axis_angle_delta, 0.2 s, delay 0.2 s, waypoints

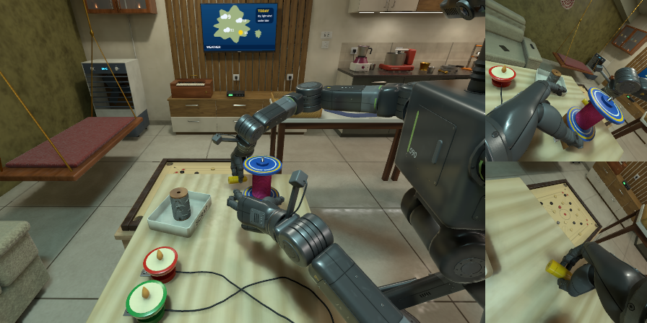R 555 -197 48, -8 20 -98, 42 -88 -21, 21, tips 15 28 124, 24 64 125, 7 64 125, -10 41 57, -21 41 52. L 463 58 154, -2 -93 -38, -100 2 0, 96, tips 15 12 123, 24 -106 124, 6 -107 125, -10 -40 66, -21 -39 60. Base. Camera 422 574 537, 13 -87 -47, -99 -15 0

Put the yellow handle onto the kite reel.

right position: 0.2 -1.3 0.0; rotation: -0.09 -0.09 0.99 18.2; gripper: 0.6; thumb: 0.1 1.5 -0.4; index: -0.1 -0.9 -0.3; middle: 0.0 -0.7 -0.3; ring: 0.0 0.2 -0.1; little: 0.0 0.1 -0.1
left position: 0.0 0.0 0.0; rotation: 0.92 -0.23 -0.31 0.2; gripper: 9.5; thumb: 0.0 0.0 -0.1; index: 0.0 -0.1 0.0; middle: 0.0 0.0 0.0; ring: 0.0 0.0 -0.1; little: 0.0 0.1 -0.1
base: 0.0 0.0 0.0
